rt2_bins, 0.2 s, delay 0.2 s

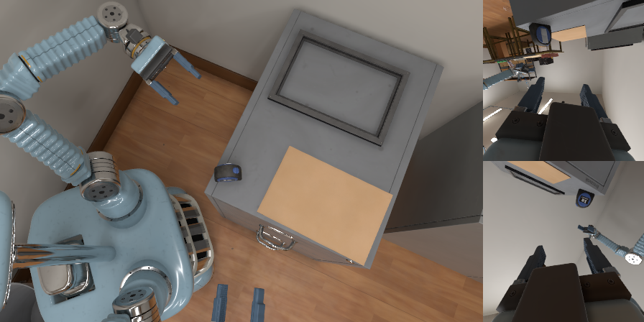R 353 -218 162, 44 89 -10, -80 34 -49, 77. L 387 257 170, 47 -86 -19, 87 40 30, 72. Camera 394 -142 961, 7 23 -97, 94 -34 -1

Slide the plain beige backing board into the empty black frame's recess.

0 139 127 116 117 109 123 71 151 99 120 149 113 113 90
